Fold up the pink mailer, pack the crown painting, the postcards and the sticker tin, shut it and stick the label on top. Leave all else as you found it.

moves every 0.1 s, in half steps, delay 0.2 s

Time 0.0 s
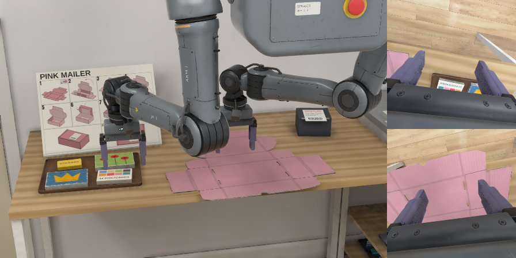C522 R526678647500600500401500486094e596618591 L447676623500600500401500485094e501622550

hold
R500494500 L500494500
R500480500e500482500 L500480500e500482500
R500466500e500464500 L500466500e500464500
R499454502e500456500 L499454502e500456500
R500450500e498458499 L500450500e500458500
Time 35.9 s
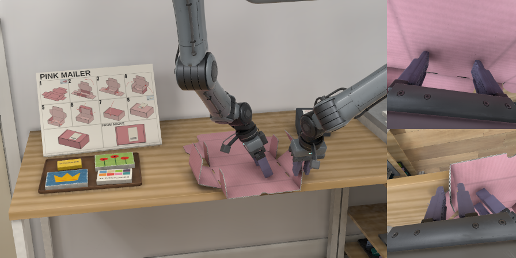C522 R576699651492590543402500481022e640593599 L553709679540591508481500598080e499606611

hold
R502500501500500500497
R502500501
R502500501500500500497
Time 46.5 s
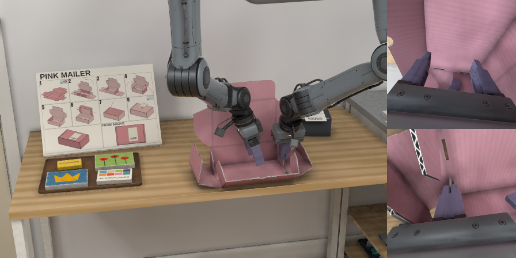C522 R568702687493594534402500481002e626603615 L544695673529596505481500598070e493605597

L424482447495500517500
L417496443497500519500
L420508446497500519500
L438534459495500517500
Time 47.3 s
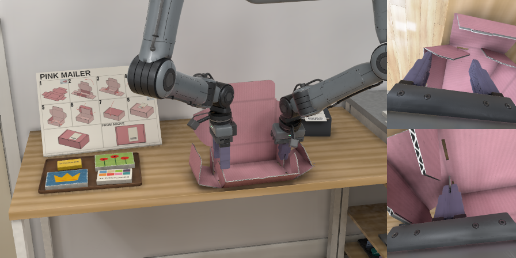C522 R568702687493594534402500481002e626603615 L516692654502600500481500598070e471600585

L491502553
L491510550
L492516546
L496516531
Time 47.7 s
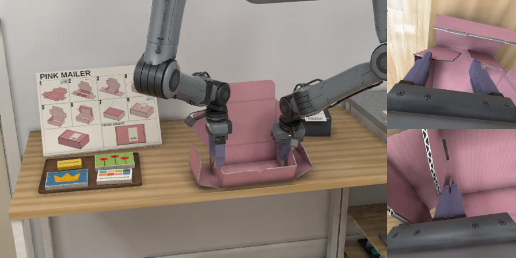C522 R568702686493594534402500480002e626603615 L513692664501600500481500598070e475602591

L500514516
L502512507
L502516507
hold
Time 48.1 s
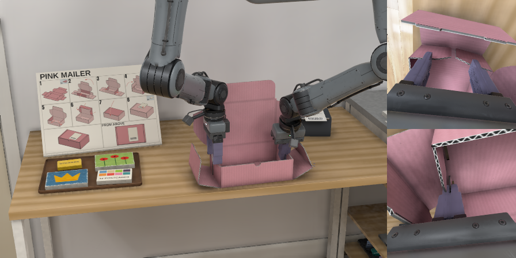C522 R568702686493594534402500481002e626603615 L512695671500600499481501598069e477604597

hold
R500504497498498499528 L502516507
hold
hold
L500516506
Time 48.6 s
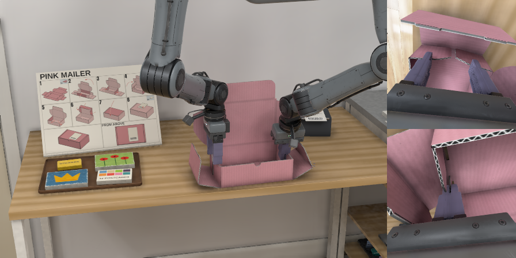C522 R568702686494594534402500481002e626603615 L512695671500600499481501598069e478604597

R503502500500500500500 L501516498500500500500
hold
R503492503500500503500
R510460506499500510500e533490484
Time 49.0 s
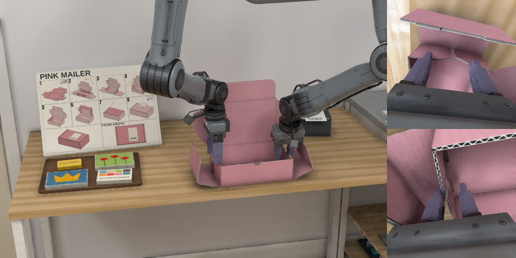C522 R568703686494594534402500480030e625603615 L512695672500600500482500598069e477604598

R520426510500502516500e553480467
R526416510499504526500e553472451
R528424511501504535500e547470446
R546442514502504537500e545470457
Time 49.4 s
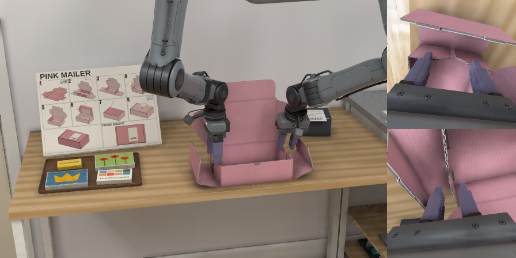C522 R570692688485593534402491481030e632601611 L512695672500600500482500598069e477604598

R565464514501504538500
R574484512500502540500
R574504509498502538500
R559532509500504537500
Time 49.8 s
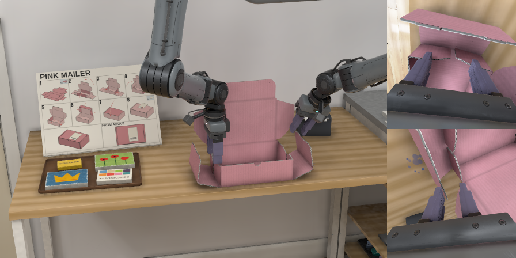C522 R582681690461585536408464484030e642594602 L512695672500600500482500598069e477604598

R537556509501504538500
R516570506501504538500
R496570502501504535500
R457546491500502521500
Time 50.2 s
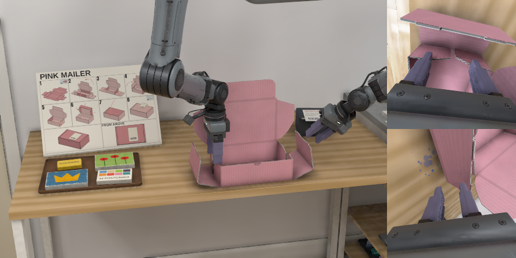C522 R593690692439570537422439486030e649594608 L512695672500600500481500598069e477604598

R425518485
R428496485501500493500
R450480488502500486500
R454480486504500477500
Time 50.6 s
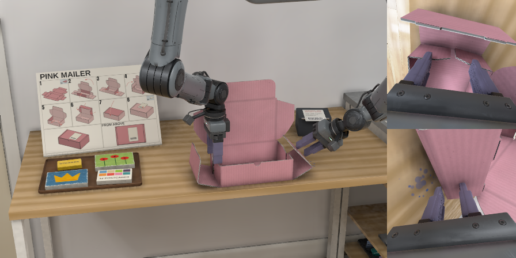C522 R582698691431561538430430487031e642599616 L512694672500600500481500598069e477604598

R454488486505500470500
R454496486505498467500
R454502486505498464500
R458508487505500464500 L497510495
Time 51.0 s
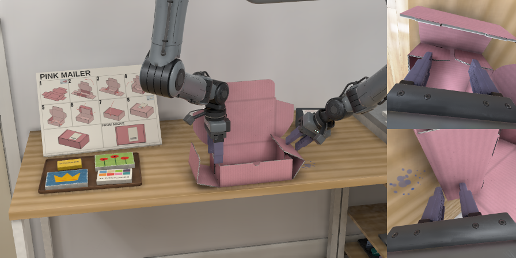C522 R574692689445572542417446484030e637597605 L513695673500600501481499598069e477604598

R465514488505500464500 L497504495
R481528491506500466500 L497502495
R490540494506500466500
R494560498508502467500
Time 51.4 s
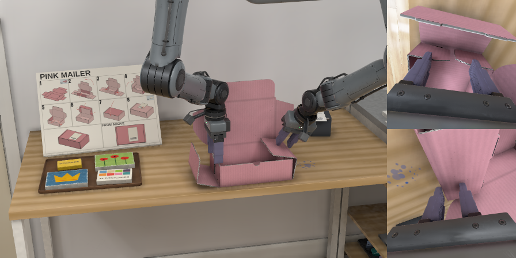C522 R568691688466582546406472482030e628597599 L513694673500600500481500598070e477604597

R492576501509502471500
R497502500500500500500 L496500499
hold
hold
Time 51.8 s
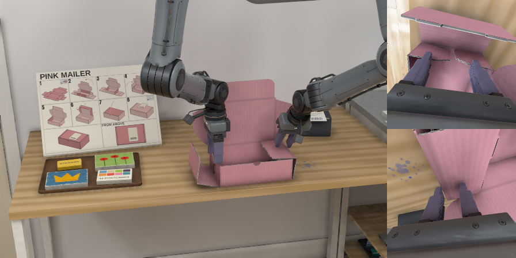C522 R568692688477584549403484482031e624598599 L513694673500600500481500598070e477604597

hold
hold
hold
R501502498501502490500 L501506498500500500491
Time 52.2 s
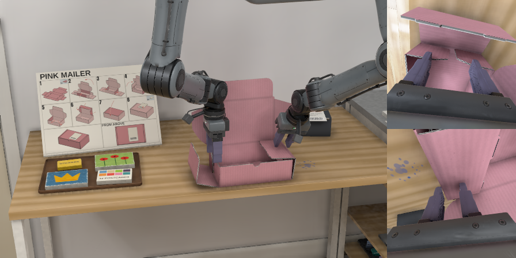C522 R567691688477584549403484482031e624598599 L512694673500600500481500598070e477604597

R501502498503502479500 L501510498
R500500497503502476500 L498512499500502500500
R501500496504502477500 L498514499
R503500497503502484500 L498518499499502502500
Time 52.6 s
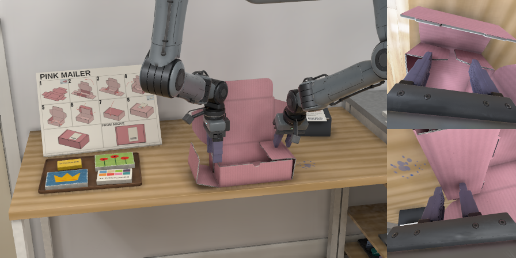C522 R567692688486585550402494482031e621598599 L512694673500600501481499598069e477604598

R501500498 L501518498
L501516498498502499500
L501516498498502499500
hold
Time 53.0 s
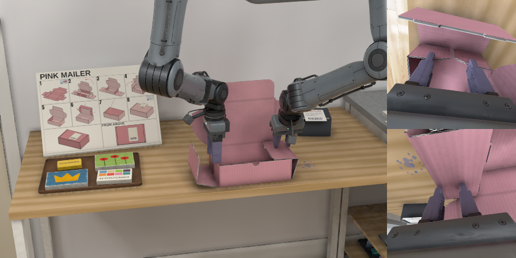C522 R567691688494586551401503483030e617599600 L512695673499600501482499598060e477604598

hold
R503502500500500497534
R504502501501500493500
R507502501501500493500
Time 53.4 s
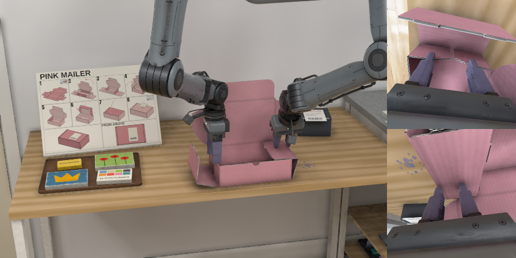C522 R567691688494586551401503483031e617599600 L512695673500600500483499598060e477604598

R507504501501500493500
R507506501501500490500
R498506499501500493500
hold
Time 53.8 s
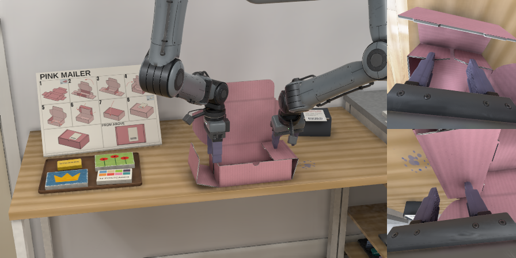C522 R569691688499585552402509484055e616599601 L512695673500600500483499598060e477604598

R496508499498500499500
hold
hold
R498510499497500513500
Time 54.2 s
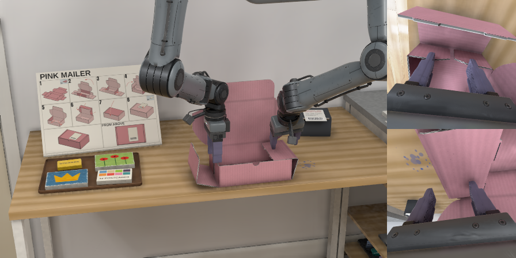C522 R569691688501585553402511484063e615599601 L512695673500600501483499599060e477604598

R500514500495500530500
R503514500494498534500
R503514500494498534500
R503512500494500534500
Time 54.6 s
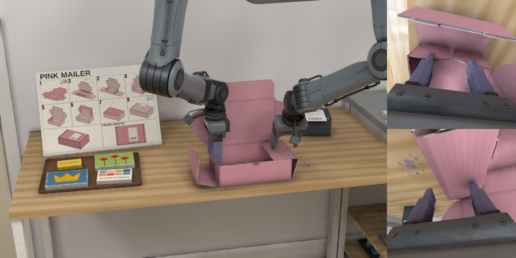C522 R569692688488585551401496484064e619599600 L512695673500600501483499599060e477604598

R504510498494500532500
R504506498494500519500
hold
hold
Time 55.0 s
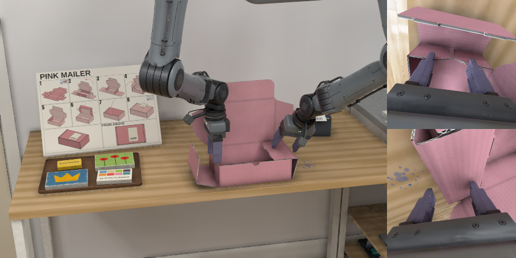C522 R569694688467582547406471484065e627598599 L512695673500600501483499599060e477604598

R502500501499500507497
R503498500498500514500
R504496501498500517500
R504496501497500516497
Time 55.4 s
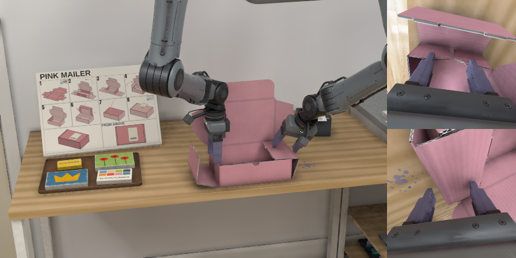C522 R569694688463581546407466485064e628597600 L512695673500600501483499599060e477604598

R502498501496500510500
R499500502499500504497
R490500499501500498500
R483498498501500496497
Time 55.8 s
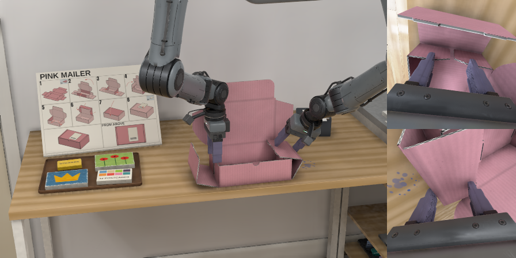C522 R570694688456578544411457486056e631597601 L512695673500600501483499599060e477604598

R480500496501500493500
R484500497501500493497
R489500498
R496502499501500498497
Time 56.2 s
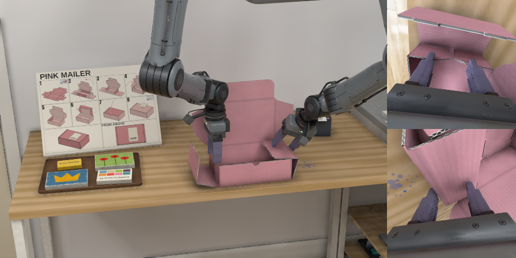C522 R566693687459579545409461485050e628597600 L512695673500600501483499599060e477604598

hold
R500500500500500500497
hold
R500500500499500502497
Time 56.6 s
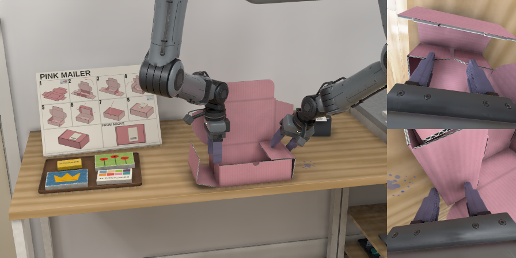C522 R565693687460579546409462485045e627598600 L512695673500600501483499599060e477604598

hold
R500500500500500500497
hold
R500500500500500500497
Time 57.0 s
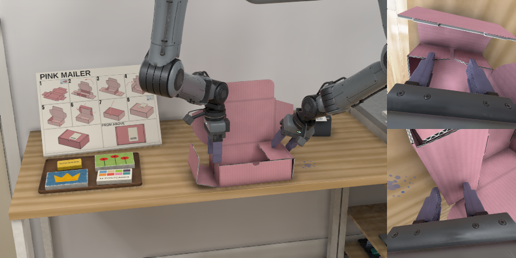C522 R565693687459579545409462485040e627598600 L512695673500600501483499599060e477604598

hold
R500500500500500500497
hold
R499500502500500500496
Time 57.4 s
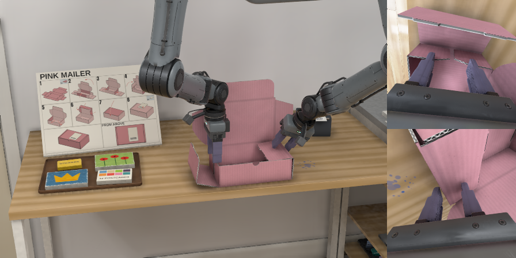C522 R566694687460579546409462485034e627598600 L512695673500600501483499599060e477604598

R499502502501500490500
R497506503504500477500
R496512502506500468500
R497520503508500467500
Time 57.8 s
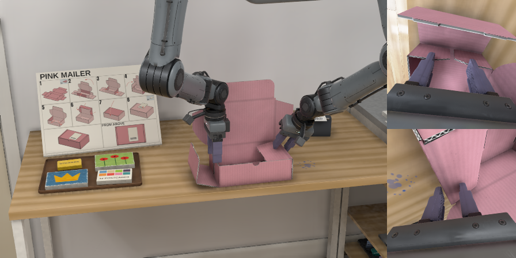C522 R566694687464581546407467485030e626598599 L512695673500600501483499599060e477604598

R500524503507500471500
R502526504506500478500
R505528504505500486500
R505528504502500491500
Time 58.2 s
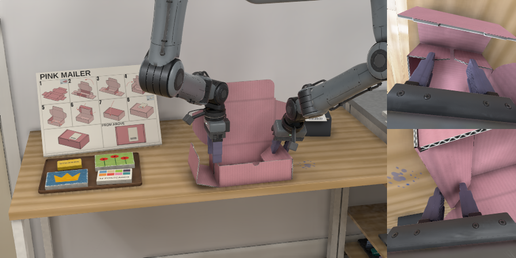C522 R565697688483585550402490484031e619599601 L512695673500600501483499599060e477604598

R505520504502500494500
hold
hold
R506502502500502497484
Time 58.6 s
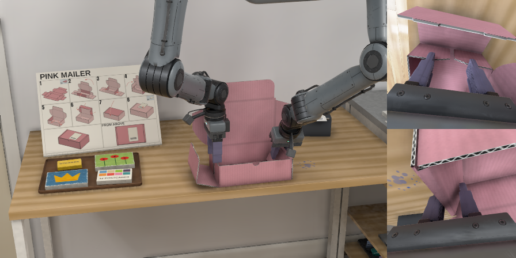C522 R565702688487584552402496483031e616601604 L512695673500600501483499599060e477604598

R509506505504502493500
R513510509509500487500
R515512510510500482500
R519512512510500482500
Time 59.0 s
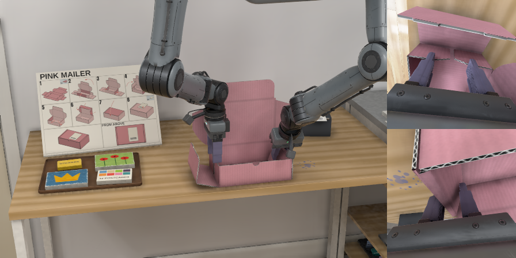C522 R566702688489584553401498484031e615601604 L512695673500600501483499599060e477604598

R522512511509502484500
hold
R522512511506504487500
R522514511
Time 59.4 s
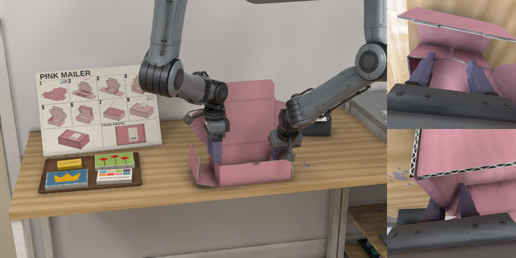C522 R566703689493582557402504482027e613601605 L512695673500600501483499599060e477604599

R522522511
R522532511
R522536511
R522540511
R523542510
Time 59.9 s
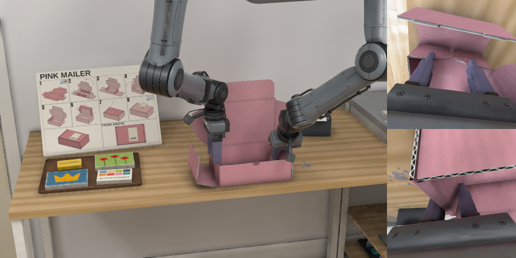C522 R566703689492581558402504482028e613601605 L512695673500600501483499599060e477604599

R523540507
R524538505
R524538505
R524540505
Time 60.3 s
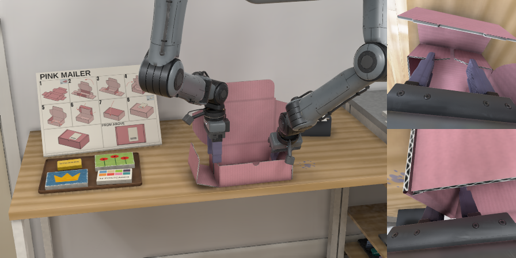C522 R565704690492580560402503482029e613601606 L512695673500600501483499599060e477604598

hold
R524542505
R524544505
R526544504
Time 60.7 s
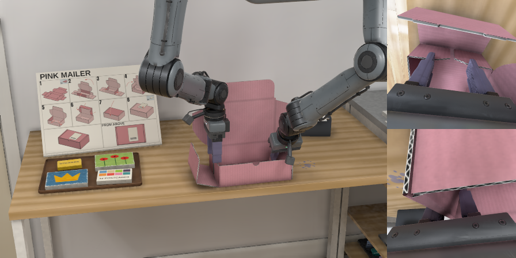C522 R565705690491580560402503482030e613601606 L512695673500600501483499599060e477604598

R526544504
R526544504
hold
hold
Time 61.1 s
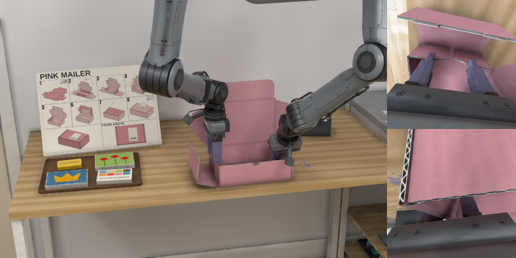C522 R565706690491580560402503482031e612602607 L512695673500600501483499599060e477604598

hold
R527522502
R527508502
R527506502
R523506501499504483490 L500516497
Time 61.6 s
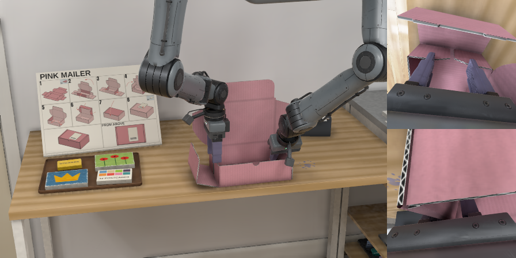C522 R565706690491580560402502482030e612602607 L512695673500600501483499599060e477604598

R514508502499504486490
R513508501
hold
R513510501499502489500
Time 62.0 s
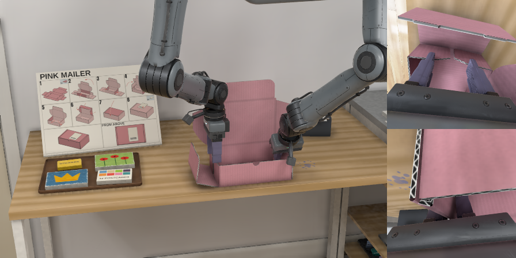C522 R567706690493580559402505483019e612602607 L512695673500600501483499599060e477604598

R513514501
R508518499
R506518500
R506518500
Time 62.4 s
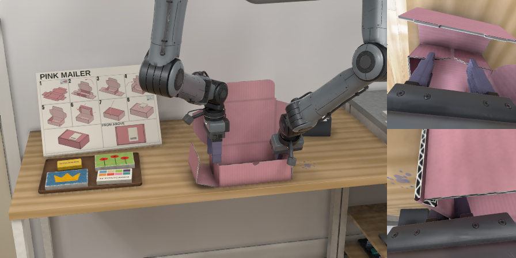C522 R568706690495580560402507483015e612602607 L512695673500600500483499599060e477604598

R506520500
R506520500
R506520500
R506520500
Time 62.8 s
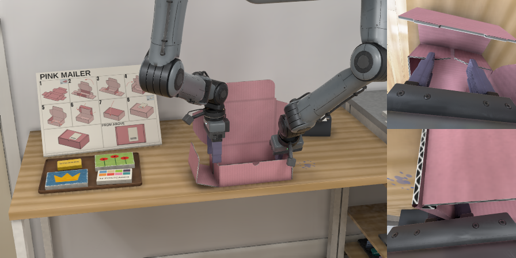C522 R568707690496581559402508483016e611602608 L512695673500600500483499599060e477604599

R506522500
R506522500
R506524500
R506528500
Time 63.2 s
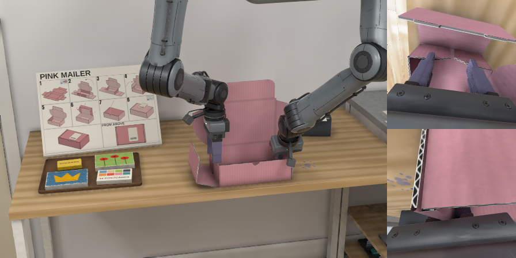C522 R568707690497581559402508484016e611602608 L512695673500600500483499599060e477604599

hold
hold
hold
Le492500512
Le476498524
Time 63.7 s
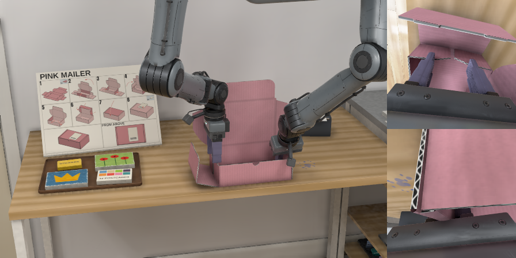C522 R568708690497582558402507484016e610602608 L512695673500600500483499599060e477604599

L500514497e465496533
Le463494539
Le462490544
Le461488548
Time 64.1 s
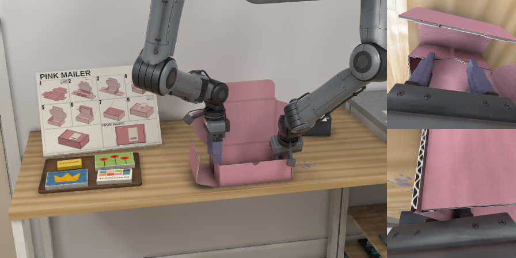C522 R568708690497582558402508484016e610602608 L512695673500600500483500598060e472604602

Le461486551
Le464486553
R504526501504500495512 L497514497500502500470e465482555
L491494492500496497500e468484525
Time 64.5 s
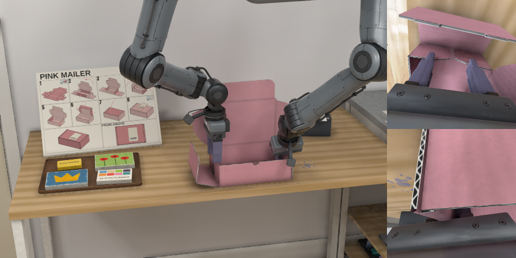C522 R568708690497582558402508484016e610602609 L512695673500600500483500598060e464601612

L483468485498490493500e472490486
L485454484501482487500
R503524503 L486460488499472483500
R502524504510502498500 L487468491499468480500
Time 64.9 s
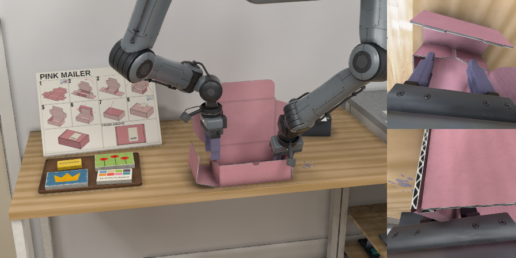C522 R568708690498583556402508483028e610602609 L510690671504600500477501597054e457598616

L484474494499470480500
L477480493499470480500
R500522503510500501500 L473484495499468480500
L471490496499468480500
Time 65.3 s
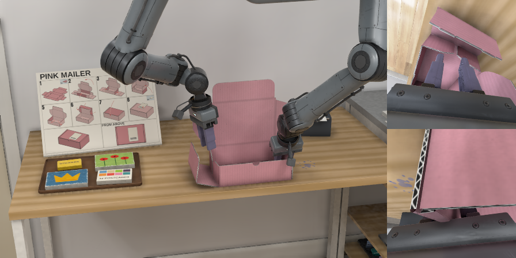C522 R568708690499583556402509484028e609602609 L507683670518598502456507589030e453597607

L469494499500470482500
R500518503 L466498499500470482500
R500514503 L469500499500468479500
R500512503 L469502499500468479500
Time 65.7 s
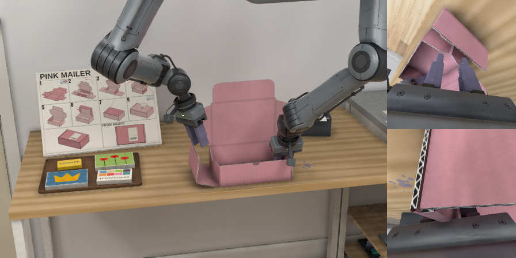C522 R568708690499583556402509484028e609602609 L501681669532595507437515576030e449593599

L467502501499470480500
L469506502500470482500
L470512503500468482500
L475518502499468480500
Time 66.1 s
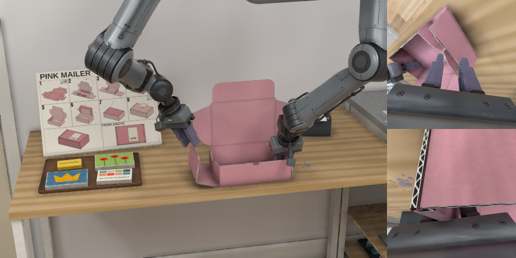C522 R568708690499582557402510484028e610602609 L494681669544589516424527559030e446591592

L478522504499468480500
L485528502500470482500
L492532506500470482500
L495532506499468480500
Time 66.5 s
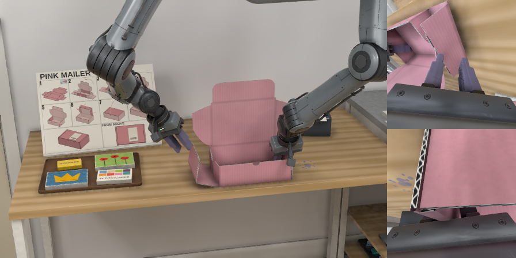C522 R568708690499582557402510484028e610602609 L489685670551582527417540539030e448591588

L496532507499468480500
L498532506500470482500
L498532506500470482500
L495532506500468482500e525514508
